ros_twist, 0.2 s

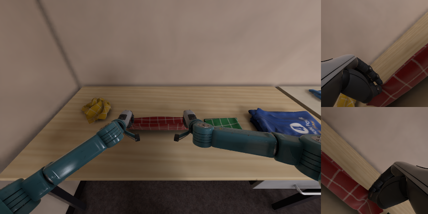R 599 -129 868, 42 0 -91, 91 0 42, 0, tips 14 45 122, 17 57 125, 4 54 123. L 600 155 867, 41 0 -91, -91 0 -41, 0, tips 15 -43 122, 23 -55 125, 4 -54 123. Base. Head 0 40. Camera 165 0 1343, 77 0 -64, 0 -100 0

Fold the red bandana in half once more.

right_twist: {linear: {x: -0.082, y: -0.002, z: -0.077}, angular: {x: 0.01, y: -0.05, z: -0.02}}
right_gripper: {position: 0.000}
right_thumb: {thumb_x: 0.000, thumb_y: 0.000, thumb_z: 0.000}
right_index: {index_x: 0.000, index_y: 0.000, index_z: 0.000}
right_middle: {middle_x: 0.000, middle_y: 0.000, middle_z: 0.000}
left_twist: {linear: {x: -0.081, y: -0.001, z: -0.074}, angular: {x: -0.01, y: -0.04, z: -0.02}}
left_gripper: {position: 0.000}
left_thumb: {thumb_x: 0.000, thumb_y: 0.000, thumb_z: 0.000}
left_index: {index_x: 0.000, index_y: 0.000, index_z: 0.000}
left_middle: {middle_x: 0.000, middle_y: 0.000, middle_z: 0.000}
cmd_vel: {linear: {x: 0.000, y: 0.000}, angular: {z: 0.00}}
head: {pan: 0.00, tilt: 0.00}
